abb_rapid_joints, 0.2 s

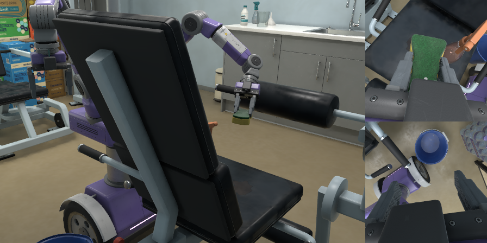R joints 14 -9 -22 97 -20 79 -12, 247 -473 948, 0 0 -100, -40 -92 0, 94. L joints -18 41 -40 90 -117 -62 64, 566 131 810, 28 -67 -68, -92 -40 1, 45. Torso joints 14. Camera 1269 -1045 1257, -61 71 -34, 76 66 2
T_ROB_R: MoveAbsJ [14.1,-9.3,-22.4,97.4,-19.6,79.2,-11.5], vmax, fine, tool0;
T_ROB_R: g_MoveTo 94.0;
T_ROB_L: MoveAbsJ [-17.7,41.1,-40.3,89.9,-117.2,-61.8,63.6], vmax, fine, tool0;
T_ROB_L: g_MoveTo 44.9;
Set_torso [13.6];

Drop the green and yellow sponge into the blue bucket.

T_ROB_L: MoveAbsJ [-22.3,32.7,-43.0,96.2,-122.7,-63.9,64.7], vmax, fine, tool0;
T_ROB_L: g_MoveTo 42.1;
